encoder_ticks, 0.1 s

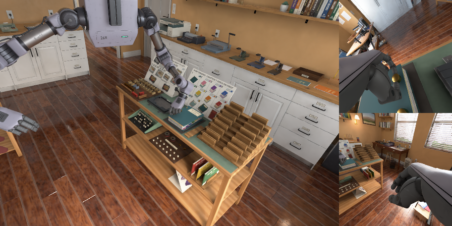R joints 5 65 81 117 -77 -41, 420 -479 307, -19 49 -85, 81 57 15, 14, tips 15 32 125, 22 62 125, 5 61 126, -11 40 66, -27 37 60. L joints -21 32 102 65 -64 -72, 287 334 53, 0 1 -100, -39 92 1, 10, tips 14 -28 108, 22 -62 109, 5 -45 63, -12 -43 56, -28 -40 51. Torso joints 628. Base. Camera 1247 -357 867, -68 46 -56, 51 86 8
2103,2787,2968,3381,1168,1586,14,15,32,125,22,62,125,5,61,126,-11,40,66,-27,37,60,1807,2407,3214,2786,1315,1230,10,14,-28,108,22,-62,109,5,-45,63,-12,-43,56,-28,-40,51,628,0,0,2048

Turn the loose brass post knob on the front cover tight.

2104,2787,2967,3380,1167,1586,14,15,32,125,22,62,126,5,61,126,-12,40,66,-27,37,60,1709,2362,3278,2590,1534,1597,21,15,-19,108,23,-72,109,5,-44,67,-12,-41,60,-28,-38,55,628,0,0,2048
